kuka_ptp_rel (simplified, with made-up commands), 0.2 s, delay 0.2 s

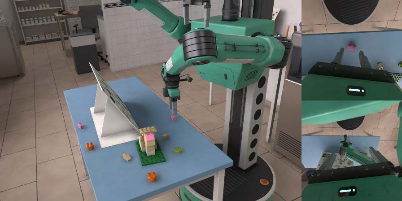R joints 128 17 -67 115 -42 100 -69, 260 -5 467, 0 0 -100, 0 100 0, 110. L joints 104 -1 -115 118 92 -62 92, 339 -76 58, 0 0 -100, 40 91 0, 49. Torso joints 511. Base. Camera 1025 807 645, -48 -76 -43, -83 56 -6

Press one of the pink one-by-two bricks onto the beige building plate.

L: PTP_REL {A1 -1.50, A2 -0.42, A3 -1.48, A4 -0.64, A5 -1.93, A6 0.74, A7 0.48}
